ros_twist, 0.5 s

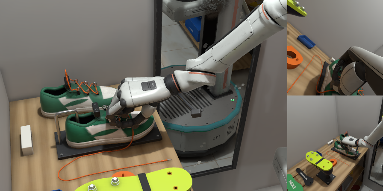R 643 -181 84, 48 -6 -88, 87 16 46, 0, tips 24 57 155, 27 74 157, 9 62 101, -14 58 90, -30 57 81. Base. Camera 624 727 918, -5 -78 -62, -100 6 0

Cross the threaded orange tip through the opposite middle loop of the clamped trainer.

twist: {linear: {x: -0.067, y: 0.028, z: 0.103}, angular: {x: 0.06, y: -0.15, z: 0.32}}
gripper: {position: 0.000}
thumb: {thumb_x: -0.001, thumb_y: -0.002, thumb_z: 0.002}
index: {index_x: -0.001, index_y: 0.000, index_z: 0.002}
middle: {middle_x: 0.000, middle_y: 0.001, middle_z: -0.013}
ring: {ring_x: 0.000, ring_y: 0.003, ring_z: -0.014}
little: {little_x: 0.000, little_y: 0.004, little_z: -0.010}
cmd_vel: {linear: {x: 0.000, y: 0.000}, angular: {z: 0.000}}
